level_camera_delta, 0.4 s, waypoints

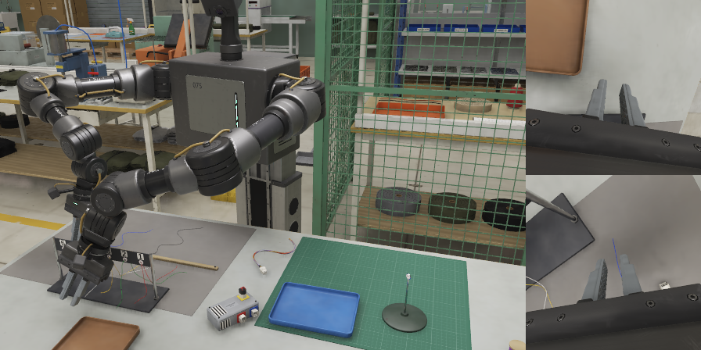R -531 671 1174, -22 94 -26, -76 0 65, 20. L -466 683 932, -47 86 -18, -86 -41 29, 20. Base. Camera 1537, -1 38 92, 100 3 0

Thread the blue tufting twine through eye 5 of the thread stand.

R499511500509500493493 L500471501504502498524 B500500500
